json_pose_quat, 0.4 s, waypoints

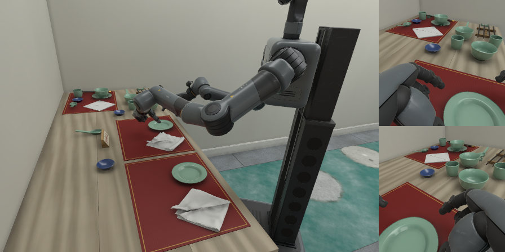R 568 -78 849, 29 55 -78, 84 -54 -7, 61, tips 17 -6 124, 28 98 125, 6 44 75, -13 40 66. L 636 56 851, -28 -56 -78, -93 36 8, 61, tips 17 6 123, 28 -98 125, 6 -44 75, -13 -41 67. Base. Camera 229 1060 1319, 18 -89 -42, -97 -22 5
{"right": {"position": [0.568, -0.078, 0.849], "rotation": [0.186, -0.834, -0.443, -0.270], "gripper": 0.061, "thumb": [0.017, -0.006, 0.124], "index": [0.028, 0.098, 0.125], "middle": [0.006, 0.044, 0.075], "ring": [-0.013, 0.040, 0.066]}, "left": {"position": [0.636, 0.056, 0.851], "rotation": [0.292, 0.544, -0.771, 0.156], "gripper": 0.061, "thumb": [0.017, 0.006, 0.123], "index": [0.028, -0.098, 0.125], "middle": [0.006, -0.044, 0.075], "ring": [-0.013, -0.041, 0.067]}, "base": [0.000, 0.000, 0.000]}

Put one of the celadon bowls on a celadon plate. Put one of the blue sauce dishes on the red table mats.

{"right": {"position": [0.568, -0.078, 0.855], "rotation": [0.187, -0.835, -0.443, -0.269], "thumb": [0.017, -0.006, 0.123]}, "left": {"position": [0.636, 0.056, 0.857], "rotation": [0.293, 0.543, -0.771, 0.157], "middle": [0.006, -0.044, 0.074]}}
